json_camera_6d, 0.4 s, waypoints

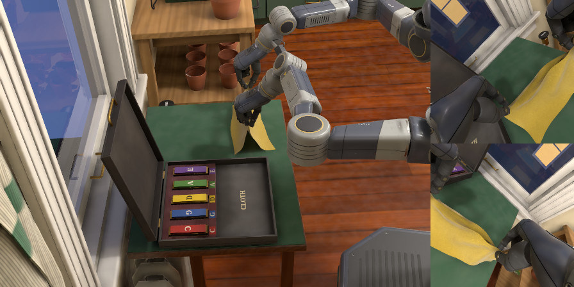R 103 -187 1714, 6 75 66, -99 12 -5, 0, tips 16 38 123, 17 53 124, 6 45 63, -10 43 56, -22 41 51. L 98 -61 1567, 6 75 66, 98 6 -17, 0, tips 16 -39 125, 20 -53 126, 6 -45 63, -10 -43 56, -22 -42 51. Base. Camera 1092, -6 -75 -66
{"right": {"position": [0.103, -0.187, 1.714], "rotation": [0.120, 0.650, -0.751, -0.991, 0.124, -0.051], "gripper": 0.000, "thumb": [0.016, 0.038, 0.123], "index": [0.017, 0.053, 0.124], "middle": [0.006, 0.045, 0.063], "ring": [-0.010, 0.043, 0.056], "little": [-0.022, 0.041, 0.051]}, "left": {"position": [0.098, -0.061, 1.567], "rotation": [0.167, -0.657, 0.735, 0.984, 0.064, -0.166], "gripper": 0.000, "thumb": [0.016, -0.039, 0.125], "index": [0.020, -0.053, 0.126], "middle": [0.006, -0.045, 0.063], "ring": [-0.010, -0.043, 0.056], "little": [-0.022, -0.042, 0.051]}, "base": [0.000, 0.000, 0.000]}

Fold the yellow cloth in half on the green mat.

{"right": {"position": [0.122, -0.198, 1.704], "rotation": [0.120, 0.648, -0.752, -0.991, 0.127, -0.049], "gripper": 0.000, "thumb": [0.017, 0.048, 0.120], "index": [0.019, 0.043, 0.120], "middle": [0.006, 0.044, 0.063], "ring": [-0.010, 0.044, 0.055], "little": [-0.021, 0.041, 0.051]}, "left": {"position": [0.118, -0.072, 1.558], "rotation": [0.167, -0.656, 0.736, 0.984, 0.062, -0.167], "gripper": 0.000, "thumb": [0.017, -0.058, 0.119], "index": [0.019, -0.035, 0.119], "middle": [0.007, -0.044, 0.063], "ring": [-0.010, -0.043, 0.056], "little": [-0.021, -0.042, 0.051]}, "base": [0.000, 0.000, 0.000]}
